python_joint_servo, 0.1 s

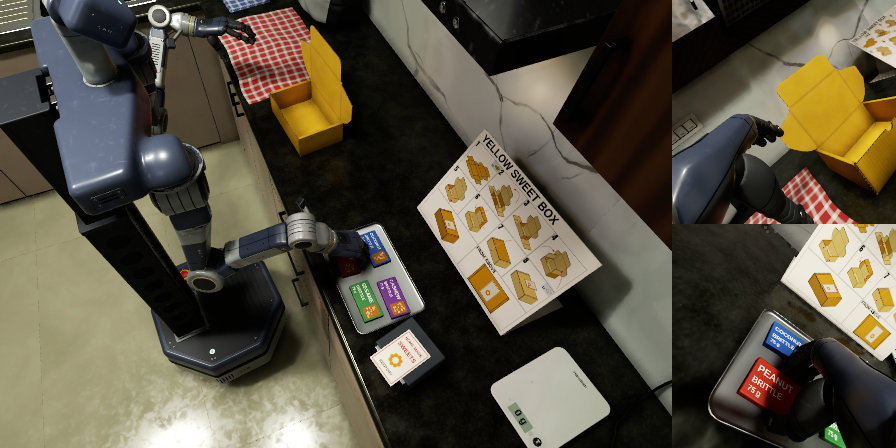R joints 98 8 -69 118 19 -85 -15, 398 -345 22, 0 0 -100, 99 -14 0, 47, tips 16 15 124, 21 77 125, 4 77 125, -12 77 122, -27 73 109. L joints 92 27 -33 108 89 -90 -49, 397 379 193, 54 -29 -79, -70 37 -61, 96, tips 15 12 123, 21 -105 124, 4 -106 126, -13 -107 122, -28 -105 102. Torso joints 598. Base. Camera 114 -841 1067, 25 48 -84, 89 -46 0
right.servo_j([1.711, 0.136, -1.197, 2.056, 0.324, -1.480, -0.256])
right.gripper.move(0.047)
right.move_thumb(0.016, 0.015, 0.124)
right.move_index(0.021, 0.077, 0.125)
right.move_middle(0.004, 0.077, 0.125)
right.move_ring(-0.012, 0.077, 0.122)
right.move_little(-0.027, 0.073, 0.109)
left.servo_j([1.610, 0.463, -0.579, 1.885, 1.557, -1.579, -0.858])
left.gripper.move(0.096)
left.move_thumb(0.015, 0.012, 0.123)
left.move_index(0.021, -0.105, 0.124)
left.move_middle(0.004, -0.106, 0.126)
left.move_ring(-0.013, -0.107, 0.122)
left.move_little(-0.028, -0.105, 0.102)
torso.move(0.598)
base.move(0.000, 0.000, 0.000)

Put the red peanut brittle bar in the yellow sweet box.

right.servo_j([1.580, 0.234, -1.123, 2.115, 0.360, -1.562, -0.134])
right.gripper.move(0.032)
right.move_thumb(0.016, 0.036, 0.120)
right.move_index(0.021, 0.066, 0.123)
right.move_middle(0.004, 0.070, 0.124)
right.move_ring(-0.012, 0.074, 0.121)
left.move_little(-0.028, -0.105, 0.103)
